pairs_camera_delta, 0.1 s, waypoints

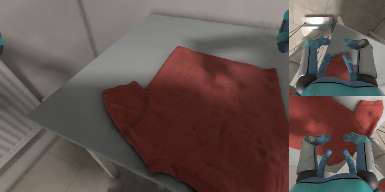R 234 -61 180, -3 68 73, -71 50 -50, 44, tips 0 -29 123, 28 0 123, 0 28 123, -29 0 123. L -252 -57 185, 4 67 74, -70 -51 49, 44, tips 0 29 123, 28 0 123, 0 -29 123, -29 0 123. Base. Head 0 48. Camera 255, 0 -67 -74

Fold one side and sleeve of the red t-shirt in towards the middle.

R: position x=-10 y=-8 z=+21 rotation rx=-0.1 ry=-0.1 rz=-0.4 grip=-8 thumb thumb_x=+0 thumb_y=+4 thumb_z=-1 index index_x=-5 index_y=+0 index_z=-1 middle middle_x=+0 middle_y=-5 middle_z=-1 ring ring_x=+5 ring_y=+0 ring_z=-1 | L: position x=+10 y=+0 z=+7 rotation rx=-0.1 ry=+5.4 rz=+5.9 grip=-9 thumb thumb_x=+0 thumb_y=-4 thumb_z=-1 index index_x=-6 index_y=+0 index_z=-2 middle middle_x=+0 middle_y=+6 middle_z=-2 ring ring_x=+6 ring_y=+0 ring_z=-2 | base forward=-3 left=+0 turn_left=+0.2 | head pan=+0.0 tilt=-0.1
